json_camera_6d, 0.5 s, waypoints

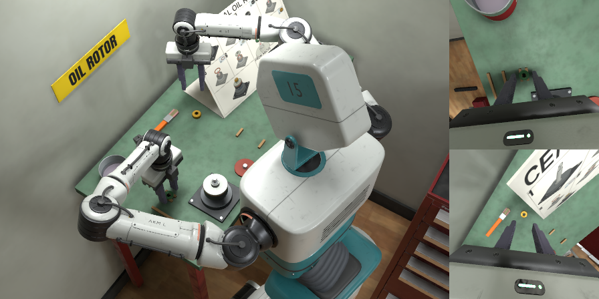R -99 -201 1687, 4 57 82, 100 4 -7, 45. L -169 130 1620, 4 57 82, 56 -69 46, 44. Base. Camera 2276, -4 -57 -82
{"right": {"position": [-0.099, -0.201, 1.687], "rotation": [0.072, -0.822, 0.565, 0.997, 0.039, -0.071], "gripper": 0.045}, "left": {"position": [-0.169, 0.130, 1.620], "rotation": [-0.828, -0.442, 0.345, 0.559, -0.691, 0.457], "gripper": 0.044}, "base": [0.000, 0.000, 0.000]}

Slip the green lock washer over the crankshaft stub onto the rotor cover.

{"right": {"position": [-0.099, -0.201, 1.687], "rotation": [0.072, -0.821, 0.566, 0.997, 0.038, -0.072], "gripper": 0.045}, "left": {"position": [-0.169, 0.133, 1.625], "rotation": [-0.828, -0.443, 0.344, 0.559, -0.692, 0.456], "gripper": 0.004}, "base": [0.000, 0.000, 0.000]}
